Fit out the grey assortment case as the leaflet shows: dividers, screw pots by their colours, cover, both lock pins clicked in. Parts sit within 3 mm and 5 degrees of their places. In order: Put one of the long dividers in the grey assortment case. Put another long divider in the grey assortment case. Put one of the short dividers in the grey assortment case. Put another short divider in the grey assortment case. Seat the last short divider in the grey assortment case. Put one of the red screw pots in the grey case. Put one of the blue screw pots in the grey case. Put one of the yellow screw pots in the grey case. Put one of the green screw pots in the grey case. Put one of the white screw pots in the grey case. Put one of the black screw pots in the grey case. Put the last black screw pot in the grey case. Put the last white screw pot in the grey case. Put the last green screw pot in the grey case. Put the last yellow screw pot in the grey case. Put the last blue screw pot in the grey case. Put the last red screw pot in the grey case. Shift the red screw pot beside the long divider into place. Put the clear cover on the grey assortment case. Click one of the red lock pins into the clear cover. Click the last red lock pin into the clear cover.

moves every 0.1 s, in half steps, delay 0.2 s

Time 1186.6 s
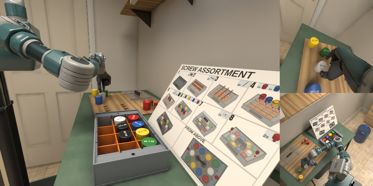C514 R439549468500600501507499600030t515516624i515578625m506544574r490540566l479539559e446512362

hold
hold
R496510500t500497500i500503500
R495518498
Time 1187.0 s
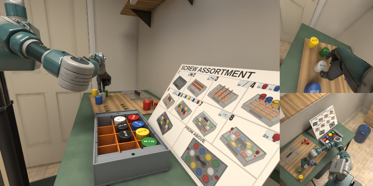C514 R439549468500600501507499600030t515516624i515578625m506544574r490540566l479539559e446512362

R495524498
R497522499
hold
R496504502
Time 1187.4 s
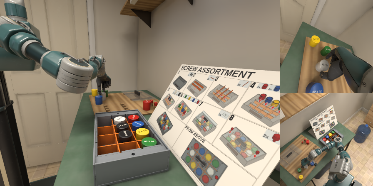C514 R439554467500600501507499600034t515513624i515580625m506544574r490540566l479539559e445514361

hold
hold
Rt500504500i500497500
Rt500506500i500495500
Ri500495500
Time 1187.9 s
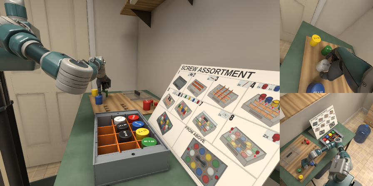C514 R439554467500600501507499600033t515514624i515580625m506544574r490540566l479539559e445515361

Rt500505500i500495500
Rt500504500i500495500
Rt500499500i500495500
Rt500503499i500496499
Rt501508498i501493498m500500498r500500498l500501498
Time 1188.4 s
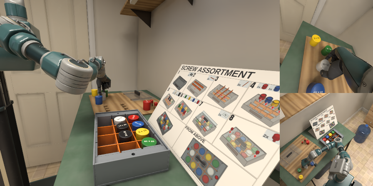C514 R439554467500600501507499600025t515519625i515574626m506544574r490540566l479539559e445515361

R498496501t501513498i501490498m500500497r500500497l501500497
R498474501m500500497l501501497
R499446498i501489498m500500497r500500497l501501497
R504422487500502500500m500500497r500500497
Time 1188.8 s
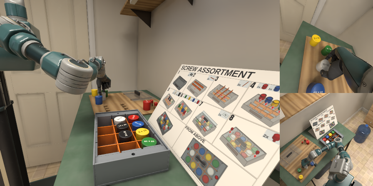C514 R439554467500600501507499600024t515520624i515573625m506544572r490540564l479539557e445514361

R511416470500506500500i501488498m500500497l500500498
R523436439498510501500m500500497r500500497l500500498
R532466414498512501500
R539488400500514500500t500511498m500500497r500501497l500501498
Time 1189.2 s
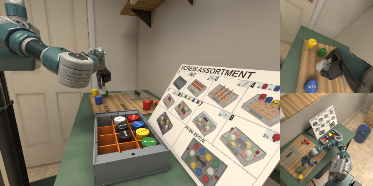C514 R441539463500600501510499600024t515520624i515573625m506544568r490540560l479540554e446506355

R538496398500514500500
R538498398498514501500m500500497l500501498
R537500400498514501500m500501498r499501499
R537500400500516500500
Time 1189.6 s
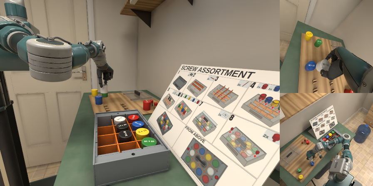C514 R449536442500600501520499598024t515520624i515573625m506544565r490541557l479541552e435498334

R539500400500516500500
R540498397498514501500m500501499r500501499
R539498400498514501500
R539498400500516500500
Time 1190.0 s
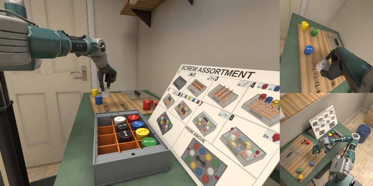C514 R458536421500600501530499595024t515520624i515573625m506545563r490542557l478541551e420487319

R539500400500516500500
R539500400500514500500
R539500400500514500500
R540498399500516500500e456470484
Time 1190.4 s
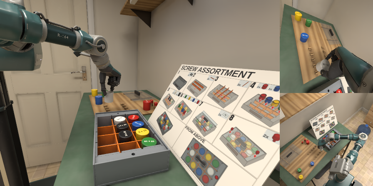C514 R467537399500600501540500592025t515520624i515573625m506545562r490542556l478541551e408476312

R540498397498516501500
R539498400498514501500
R539500400500514500500
R539498400499514498500
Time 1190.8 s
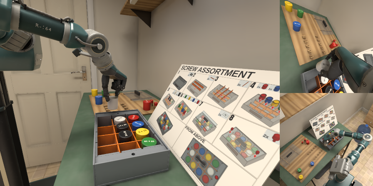C514 R476537378499600500550500587025t515520624i515573625m506545562r490542556l478541551e400470309

R538498398499516498500
R539498400499516498500
R539498400498514501500
R541498400498514501500
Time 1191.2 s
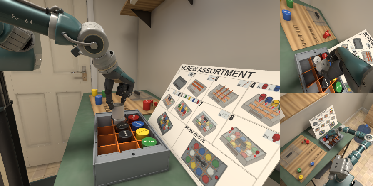C514 R484537356500600501559500581025t515520624i515573625m506545562r490542556l478541551e397469308

R539502404500514500500
R529510420499512498500
R518514444497508499500
R511508472
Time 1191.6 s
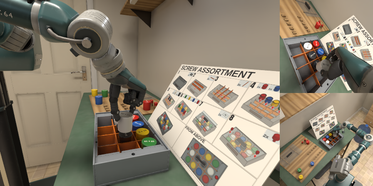C514 R493537336499600501566500575025t515520624i515573625m506545562r490542556l478541551e399471309

R503502492
hold
hold
hold
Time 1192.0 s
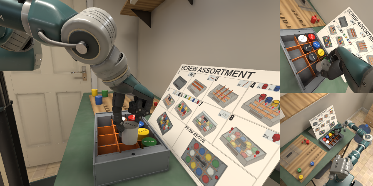C514 R495539330500600500568500573025t515520624i515573625m506545562r490542556l478541551e401472309

hold
R497508504502502499500
R496522506
R496540506
R497548504
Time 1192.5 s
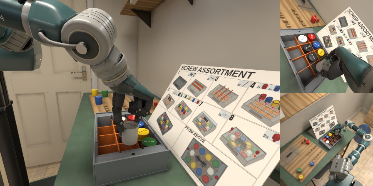C514 R495541330500600501569500572025t515520624i515573625m506545562r490542556l478541551e401472309

R496548502
R496540502
R496528502
R496520502
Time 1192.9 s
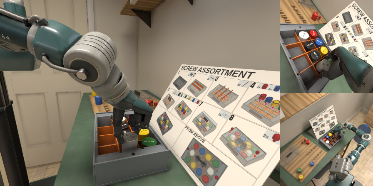C514 R495551331500600501569500573025t515520624i515573625m506545562r490542556l478541551e403474310

hold
R496502502
hold
hold
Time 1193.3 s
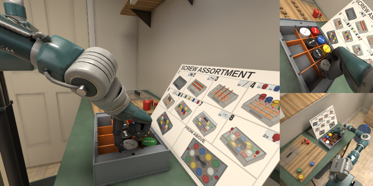C514 R495555331500600501569500573025t515520624i515573625m506545562r490542556l478541551e404475310

hold
hold
R496496502
hold
hold
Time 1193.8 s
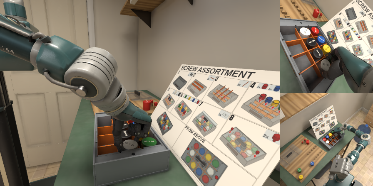C514 R495555331500600500569500573025t515520624i515573625m506545562r490542556l478541551e404475310

hold
Rt500506499i501494499
Rt499500500i500499500
Rt500499500i500501500
Rt500499500i500502500
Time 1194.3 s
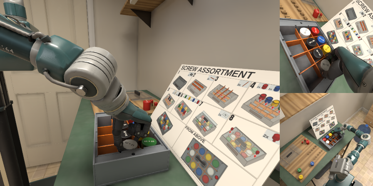C514 R495555331500600500569500573026t515519624i515574625m506545562r490542556l478541551e404475310

Rt500498500i500502500
Rt500498500i500502500
hold
Rm500499504r500500503l500500502
R496484502i500501500m500499506r500499504l500499503
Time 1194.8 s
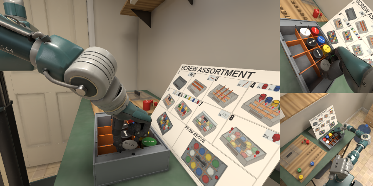C514 R495554331500600500569500573030t514516624i515577625m506545562r490542556l478541551e404475310

R497460504t501500500r500497505l501498506
R490444525501498502500m500500506r500499505
R477446561505496504500m500500505r500499504l500500503
R467462589506494508500m500499505r500501503l500500502
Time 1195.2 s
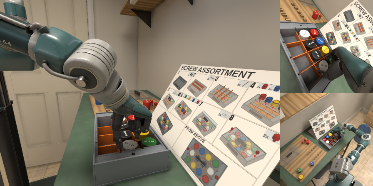C514 R494548333499600501569500573030t515516624i515577625m506544569r490540562l479539556e402473309

R462480602507494510500r500500502l500500502
R461494605509494509500r500500502
R462498607509496509500m500500501
R461498605509496509500r500500501
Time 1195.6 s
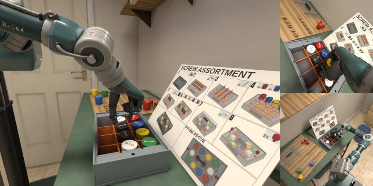C514 R487543352494600505565500576029t515516624i515577625m506543574r490540565l478539559e400471309

R462498607507494510500
R462500607507494510500
R462500607507494510500
R461498605509494509500
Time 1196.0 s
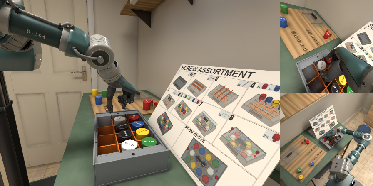C514 R479543374486599510563500578029t515516624i515577625m506543574r490540566l478539559e404473310

R461498605509494509500
R461498605507494510500
R460500608507494510500
R462500607506496508500
